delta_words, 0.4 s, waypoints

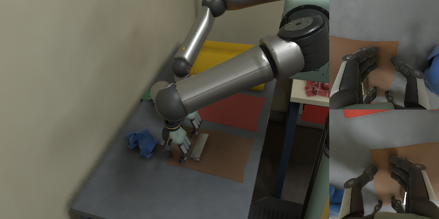R 28 979 1113, 4 100 -2, 94 -4 -35, 29, tips 0 -24 144, 23 23 146, 0 23 146, -23 23 146. L -25 978 972, 4 100 -2, -94 4 35, 31, tips 0 25 145, 23 -24 147, 0 -23 146, -23 -24 146. Base. Camera 998, -4 61 79, 100 7 0

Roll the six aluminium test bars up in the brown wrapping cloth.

R right 2 down 4 tipaway 0 close 1t500501501i500498500m500498500r500498500 L down 3 close 3t500498500i500504500m500503500r500503500 B500500500
